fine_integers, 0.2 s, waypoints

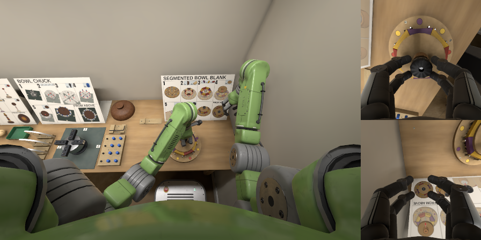R 483 -265 211, -1 0 -100, 0 100 0, 27, tips 18 -22 147, 18 21 147, -18 21 147, -18 -21 146. L 372 -18 115, 0 0 -100, -94 -34 0, 37, tips 18 26 147, 18 -26 146, -18 -26 147, -18 27 146. Base. Head 0 60. Camera 99 -1 791, 49 0 -87, 0 -100 0
48318,-26531,21140,15,-31362,67,2699,1819,-2152,14682,1842,2146,14666,-1842,2150,14653,-1842,-2124,14642,37203,-1836,11508,25660,-18074,-1,3658,1829,2639,14662,1842,-2618,14622,-1842,-2603,14685,-1842,2652,14629,0,0,0,-1,10515

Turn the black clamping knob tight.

48303,-26463,21188,250,-31366,87,2704,1818,-2065,14684,1842,2137,14671,-1842,2090,14610,-1842,-2104,14596,37220,-1862,11462,25621,-18132,-8,2615,1830,1999,14661,1842,-2118,14622,-1842,-1894,14686,-1842,1899,14630,49,2,-1,-5,10514
